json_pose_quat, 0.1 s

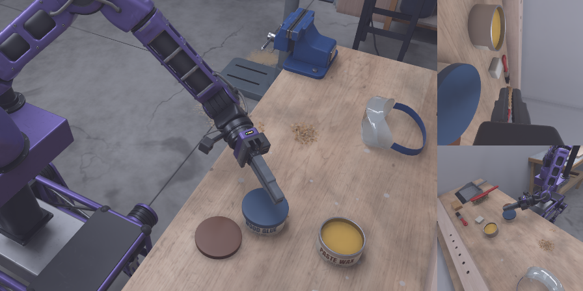R 671 134 102, 79 -56 -23, 20 -13 97, 4. Camera 807 -361 746, -33 62 -71, 88 47 0
{"arm": {"position": [0.671, 0.134, 0.102], "rotation": [0.551, 0.696, 0.365, 0.282], "gripper": 0.004}}

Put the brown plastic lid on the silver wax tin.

{"arm": {"position": [0.647, 0.112, 0.120], "rotation": [0.510, 0.732, 0.372, 0.256], "gripper": 0.009}}
